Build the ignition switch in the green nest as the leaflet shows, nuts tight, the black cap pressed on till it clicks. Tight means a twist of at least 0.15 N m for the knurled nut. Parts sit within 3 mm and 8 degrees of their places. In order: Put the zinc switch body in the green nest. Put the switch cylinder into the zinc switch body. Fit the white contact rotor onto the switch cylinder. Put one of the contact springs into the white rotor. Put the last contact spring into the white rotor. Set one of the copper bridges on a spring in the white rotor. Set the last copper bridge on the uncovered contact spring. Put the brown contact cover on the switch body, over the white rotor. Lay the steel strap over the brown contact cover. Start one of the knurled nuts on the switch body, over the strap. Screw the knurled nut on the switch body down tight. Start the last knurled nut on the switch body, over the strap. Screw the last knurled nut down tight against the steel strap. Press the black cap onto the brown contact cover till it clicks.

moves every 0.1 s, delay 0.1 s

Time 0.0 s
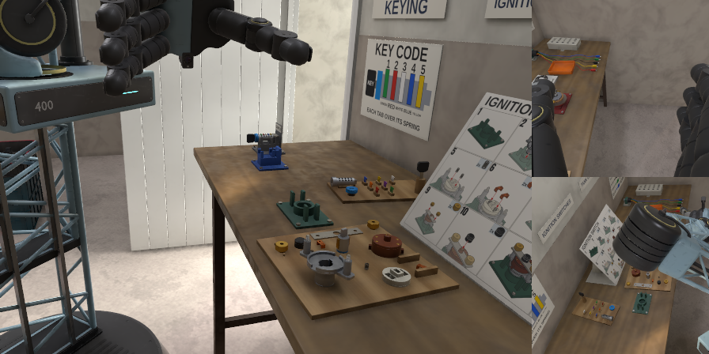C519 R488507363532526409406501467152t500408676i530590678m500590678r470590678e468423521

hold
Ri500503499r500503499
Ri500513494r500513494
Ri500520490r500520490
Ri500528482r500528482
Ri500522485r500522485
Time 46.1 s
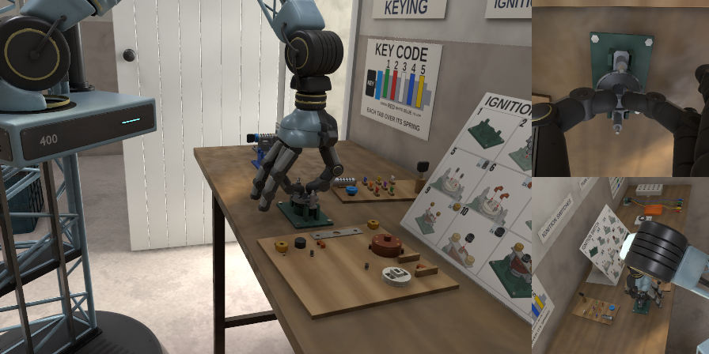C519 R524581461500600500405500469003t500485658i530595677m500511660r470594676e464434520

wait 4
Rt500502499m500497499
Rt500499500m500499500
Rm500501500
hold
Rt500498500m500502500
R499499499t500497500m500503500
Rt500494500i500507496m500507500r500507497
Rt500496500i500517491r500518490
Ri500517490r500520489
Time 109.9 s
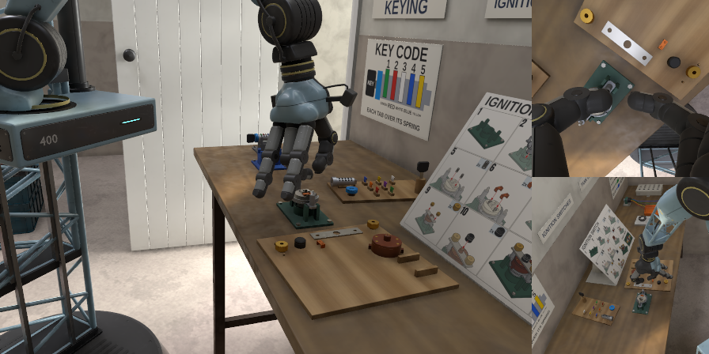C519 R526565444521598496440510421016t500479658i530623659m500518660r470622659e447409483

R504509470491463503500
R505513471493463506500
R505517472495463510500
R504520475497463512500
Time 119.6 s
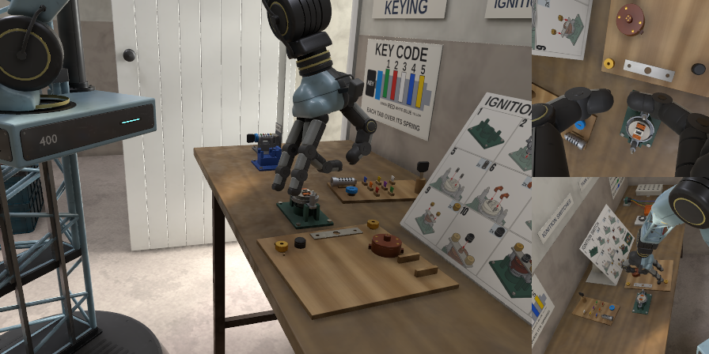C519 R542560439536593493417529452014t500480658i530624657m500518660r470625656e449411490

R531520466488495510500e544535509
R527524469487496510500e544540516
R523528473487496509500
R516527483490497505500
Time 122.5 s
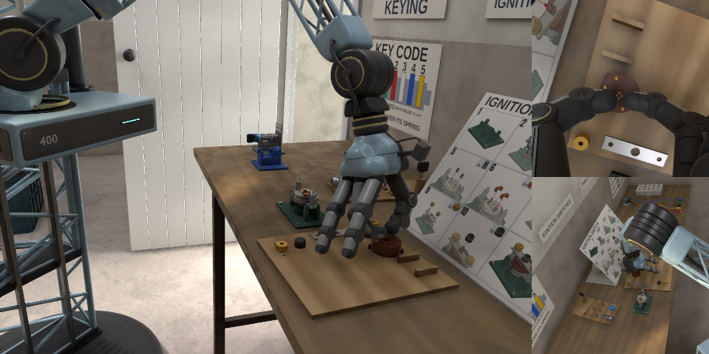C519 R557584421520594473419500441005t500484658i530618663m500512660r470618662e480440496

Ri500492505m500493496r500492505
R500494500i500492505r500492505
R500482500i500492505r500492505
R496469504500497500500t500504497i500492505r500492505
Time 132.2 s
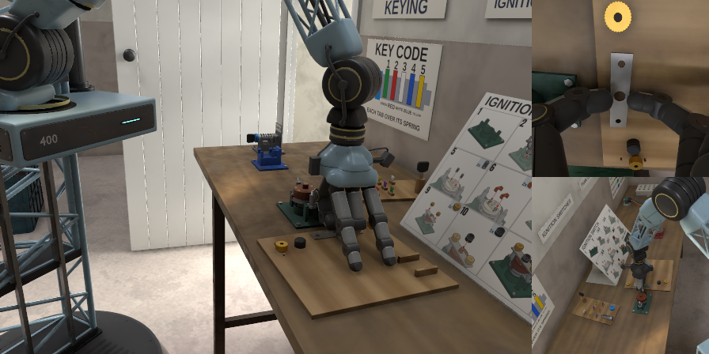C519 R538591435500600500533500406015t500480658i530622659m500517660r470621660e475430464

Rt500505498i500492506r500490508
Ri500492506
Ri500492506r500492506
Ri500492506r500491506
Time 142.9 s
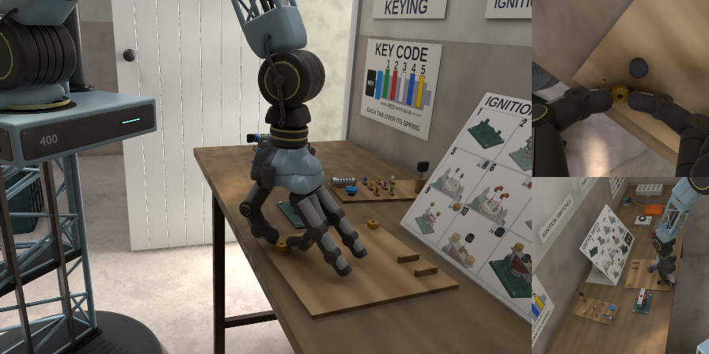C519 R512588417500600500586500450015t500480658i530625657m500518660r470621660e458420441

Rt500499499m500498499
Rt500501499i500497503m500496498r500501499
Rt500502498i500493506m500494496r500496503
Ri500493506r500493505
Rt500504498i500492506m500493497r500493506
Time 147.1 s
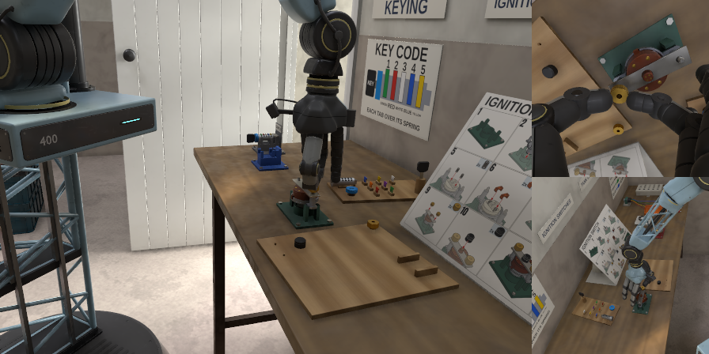C519 R528573452499600495528505596014t500479658i530595676m500517660r470595676e455417443

hold
R500500500
hold
hold
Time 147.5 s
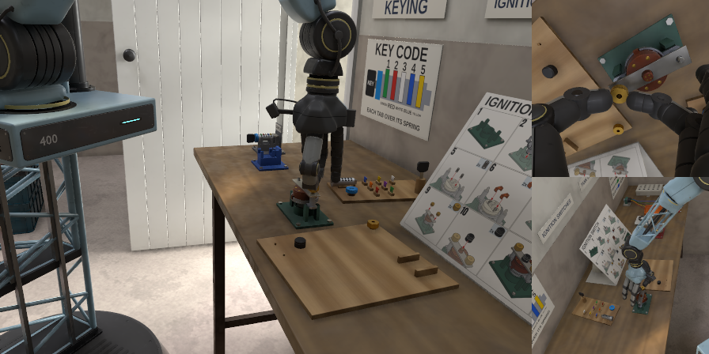C519 R528573452499600495528505596014t500479658i530595676m500517660r470595676e454417443

hold
R500500500502504499500
R500500499505509499500t500507496m500491496r500501499
R500500499504517499500t500508496m500490495
R501500499501526500500m500489495
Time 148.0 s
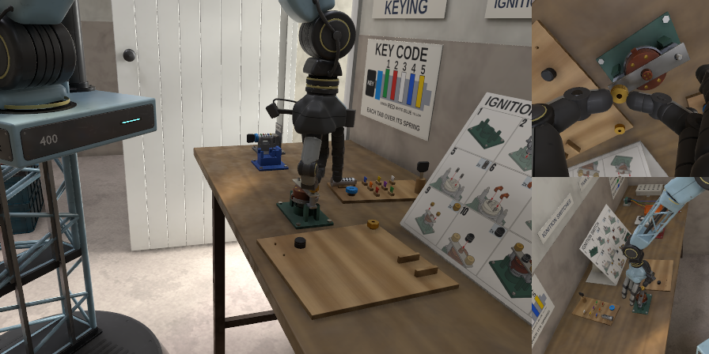C519 R528573452500600498533502594014t500479658i530595676m500517660r470595676e454416441

R501500501500538500500t500508496r500499500
R500500500500548500500
R500500499499553500500
R501500500499554500500
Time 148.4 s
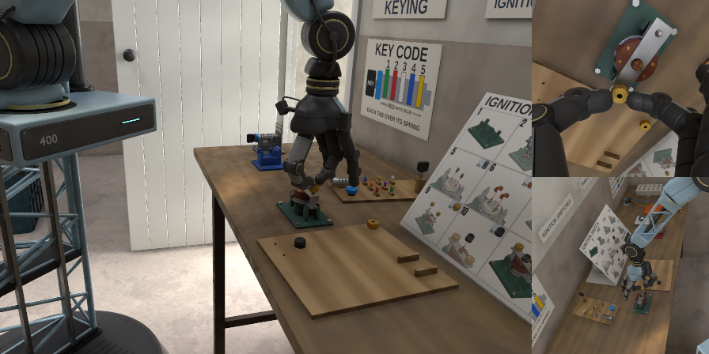C519 R528573451500600500569500572014t500480658i530595676m500517660r470595676e454415446

R501500500499553500500
R500500499499553500500
R500500499499553500500
R500500499499553500500
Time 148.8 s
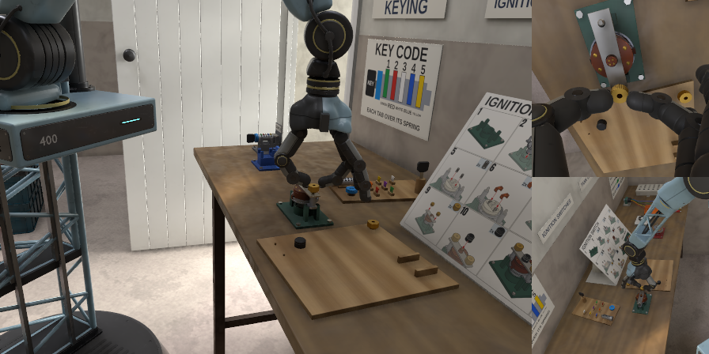C519 R528573451500600500600500492014t500480658i530595676m500517660r470594676e456415456

R500500499500553500500
R500500500500553500500
R499500500499553500500
R499500500499553500500
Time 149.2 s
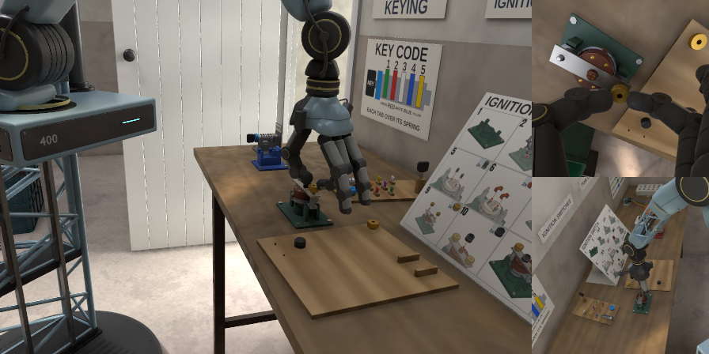C519 R528573451500600501565501424014t500480658i530595676m500517661r470594676e457415465

R499500500499553500500
R499501499499552500500
R500500500499551500500
R500500500499551500500
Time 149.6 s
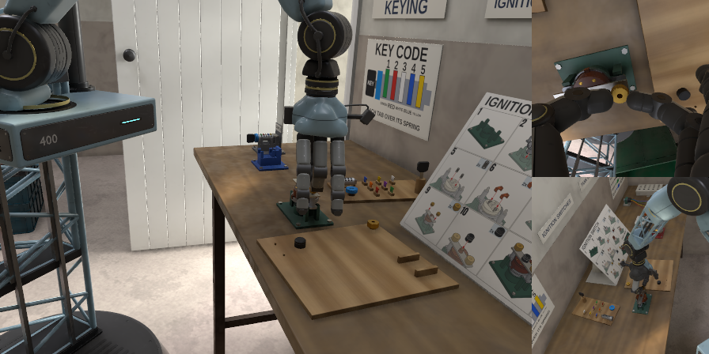C519 R528573451500600500493500400014t500480658i530595676m500517661r470594676e458415475

R500500500499551500500
R499500500499550500500
R499500500500550500500
R500500500500551500500
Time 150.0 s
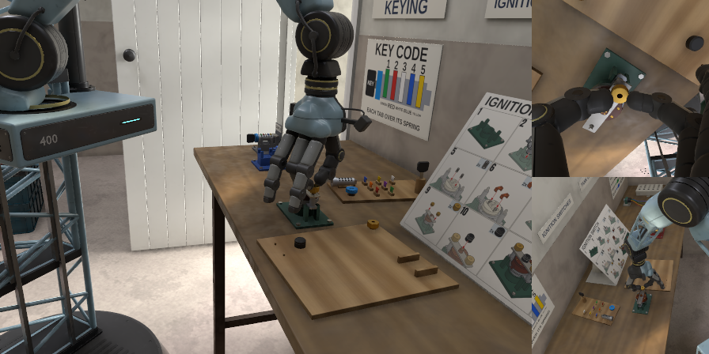C519 R528573451500600500427500432014t500480658i530595676m500517661r470594676e459417485

R500501500499551501500
R500500501499551501500i500499500m500488493
R500500501499551500500
R500500500499541500500
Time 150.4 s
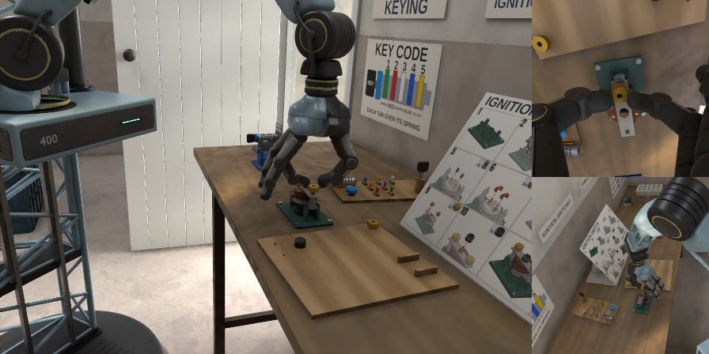C519 R527573451500600500400500500014t500480658i530595676m500517661r470594676e461421496

R500500499500521500500
R500500499500506500500
hold
R500500500
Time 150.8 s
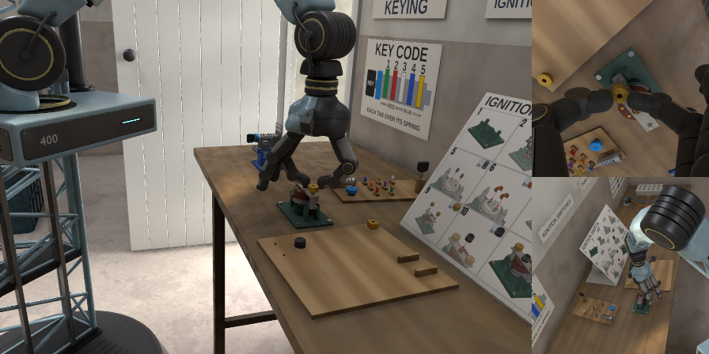C519 R527573451500600500407500537014t500480658i530594676m500517661r470594676e462423501

R500500501t500504498m500493497
R500500501500499500500t500501500m500499500
R499500502500498500500t500499500m500501500
R500501501500495500500
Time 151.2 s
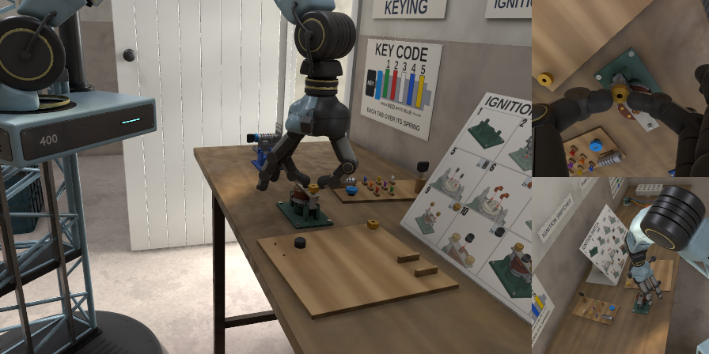C519 R527573451500600500407500537014t500480658i530594676m500517661r470594676e462423501

R500501500500489500500t500498500m500502500
R500500500500481500500t500498500m500502500
R499500499501470500500t500496500i500504498m500505500r500504498
R499500499501458500500t500497500i500511494m500504500r500511495
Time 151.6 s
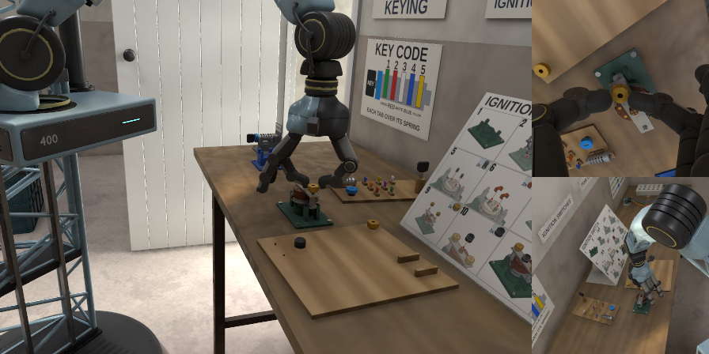C519 R527573452500600500402500521017t500478658i530594676m500519661r470594676e461422499

R500500499501451500500t500498500i500520489m500502500r500520489
R500499499501449500500i500520488r500517490
R500500499501449500500i500517488r500515490
R500500499501449500500i500512491r500511492
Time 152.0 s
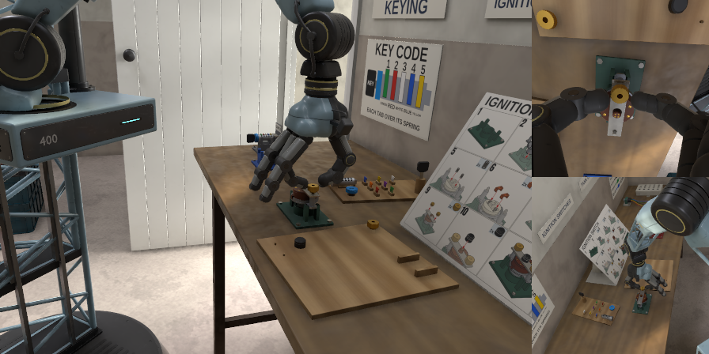C519 R527574451500600500410500456023t500476658i530612667m500522661r470611667e460419489

R500500500501448499500i500508494r500509494
R501499500501448499500t500501500i500505496r500507495
R500499499501449500500
R501500499500449500500
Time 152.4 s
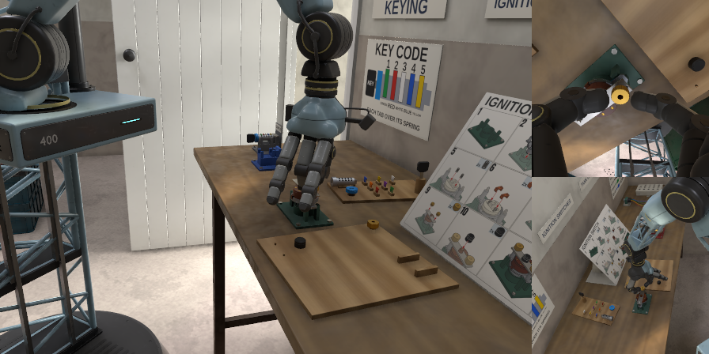C519 R528574451500600500457500410023t500476658i530624658m500522661r470622659e458416479

R501500500500449500500i500503497
R500499500501449500500r500501499
R500500500501449500500
R500500500501448500500r500502498
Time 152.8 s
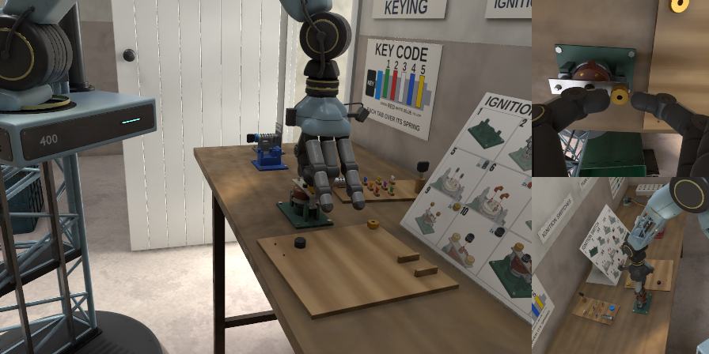C519 R528573451500600500539500408022t500476658i530622659m500522661r470623658e457415469

R500500501501448500500
R500500500501449500500
R500500500501449500500
R500500500501449500500
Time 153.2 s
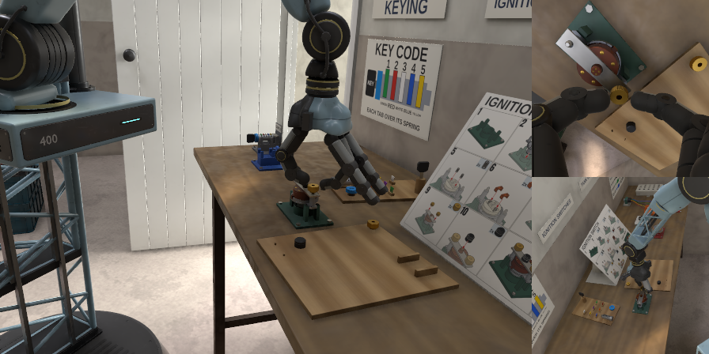C519 R528573451500600500592500461022t500476658i530622659m500522661r470623659e456415460

R500500500501449500500
R500500500501449500500
R500500500501449500500
R500499500500449500500
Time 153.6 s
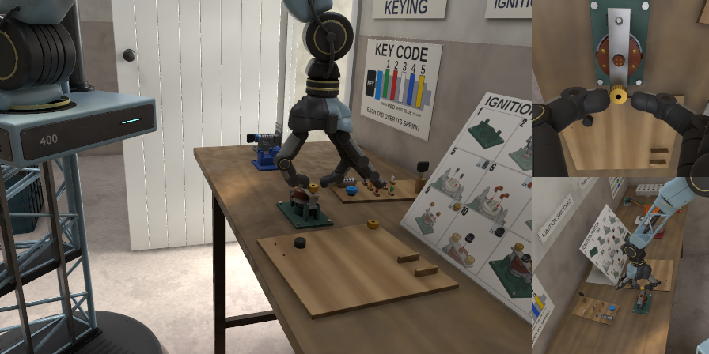C519 R528574451500600500597500526022t500476658i530622659m500522661r470623659e455415451

R500500500500449500500
R499500500501448500500
R499500500501448500500
R499500500501449500500
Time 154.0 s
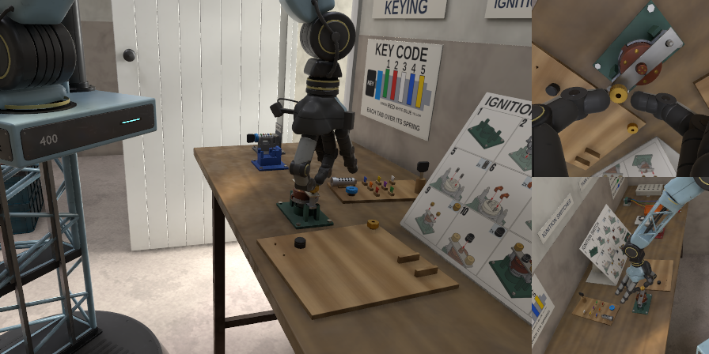C519 R528573452500600499552501585022t500476658i530622659m500522661r470623659e454417441

R499500500501449500500
R499500499501449500500
R499500499501449500500
R500500500500449500500
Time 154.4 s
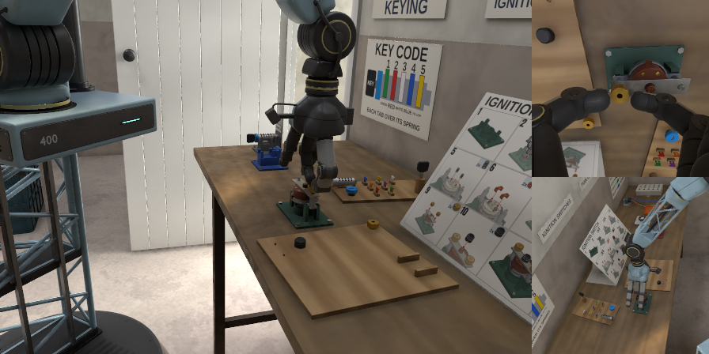C519 R528573451500600500479500598022t500476658i530622659m500522661r470623659e452419431

R500500500500450500500
R500500499501452500500
R500500499501467500500
hold
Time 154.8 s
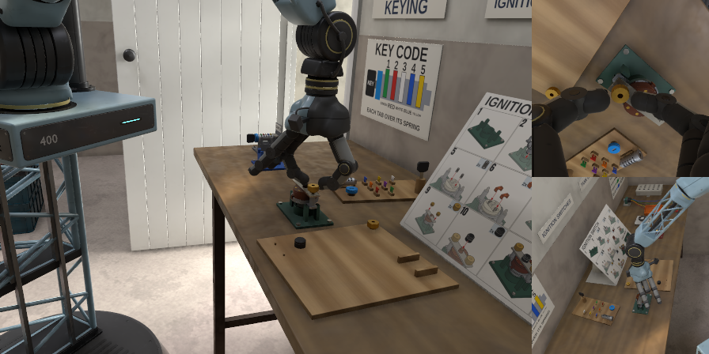C519 R527573451500600499414500550022t500476658i530622659m500522661r470623659e451423420

R500500501500498499500
hold
hold
R499500501500501501500t500501500i500502498m500498500r500502498
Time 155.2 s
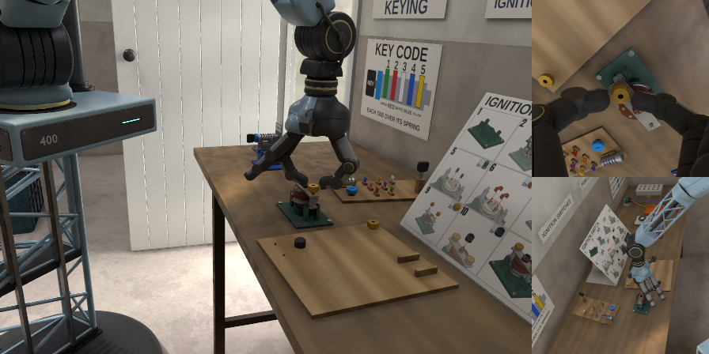C519 R528574451500600500408501539022t500476658i530622659m500522661r470623659e451424418

R499500502501502501500t500504500m500495500
R499500501501505501500t500505500m500494500
R500500500500508500500m500494500
R500500500499515500500t500499500m500494500
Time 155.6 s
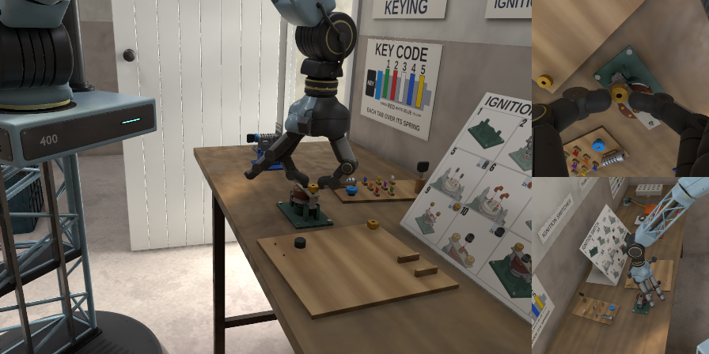C519 R527574452500600500409499541018t500478658i530622660m500519661r470622659e451424418

R500500500500525500500t500500499m500497498
R500501501500538500500t500503497i500500499m500493496r500499500
R500501500499547500500t500507496i500496503m500491494r500496504
R501500501499551500500t500508496i500493506m500490494r500493506
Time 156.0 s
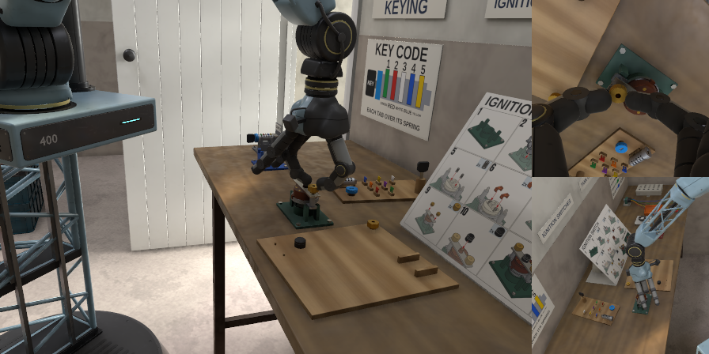C519 R527574451500600501430499572014t500478658i530621660m500516660r470621660e452422424

R501500500500552500500t500509496i500494505m500489494r500493505
R501500499500552500500i500495503r500493505
R500499500499552501500i500496503r500493505
R501499500499552501500i500497502r500492505
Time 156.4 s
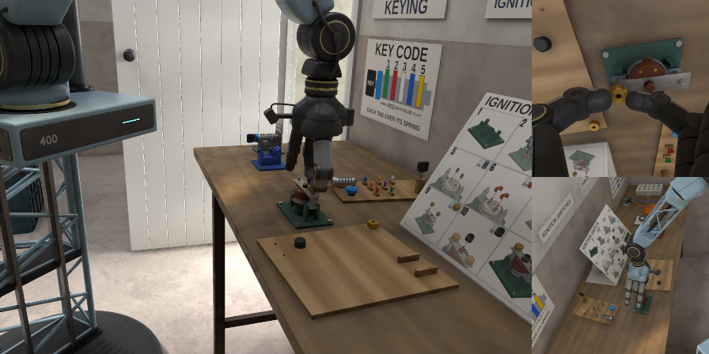C519 R528574451500600501489499599014t500479658i530613667m500516660r470614666e453418435

R501500500499552500500
R500500500500552500500
R500500500500552500500m500488494r500496502
R500500499499552500500i500498501r500496502
